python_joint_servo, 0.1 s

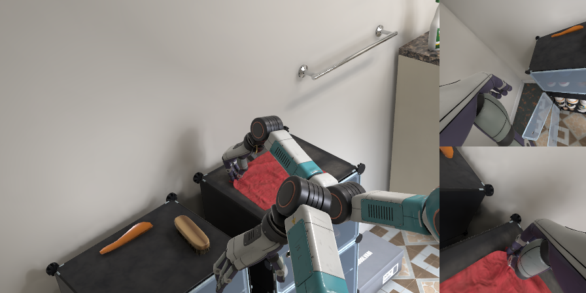R joints 66 35 39 48 -1 -77 -29, 590 -682 15, 2 -1 -100, 91 -41 2, 0, tips 13 47 119, 21 57 122, 2 53 123, -13 48 120, -28 50 106. L joints 118 20 -81 101 77 -96 79, 519 -32 248, 0 0 -100, -100 0 0, 93, tips 15 10 122, 21 -103 119, 4 -105 123, -13 -106 119, -28 -102 98. Torso joints 320. Camera 446 761 1057, 11 -84 -54, -99 -6 -10
right.servo_j([1.144, 0.603, 0.681, 0.837, -0.018, -1.341, -0.513])
right.gripper.move(0.000)
right.move_thumb(0.013, 0.047, 0.119)
right.move_index(0.021, 0.057, 0.122)
right.move_middle(0.002, 0.053, 0.123)
right.move_ring(-0.013, 0.048, 0.120)
right.move_little(-0.028, 0.050, 0.106)
left.servo_j([2.064, 0.355, -1.421, 1.770, 1.341, -1.674, 1.385])
left.gripper.move(0.093)
left.move_thumb(0.015, 0.010, 0.122)
left.move_index(0.021, -0.103, 0.119)
left.move_middle(0.004, -0.105, 0.123)
left.move_ring(-0.013, -0.106, 0.119)
left.move_little(-0.028, -0.102, 0.098)
torso.move(0.320)

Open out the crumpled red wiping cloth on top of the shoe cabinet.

right.servo_j([1.143, 0.604, 0.681, 0.826, -0.018, -1.335, -0.514])
right.move_thumb(0.019, 0.071, 0.105)
right.move_index(0.019, 0.036, 0.113)
right.move_middle(0.004, 0.043, 0.118)
left.servo_j([2.064, 0.352, -1.421, 1.766, 1.340, -1.674, 1.384])
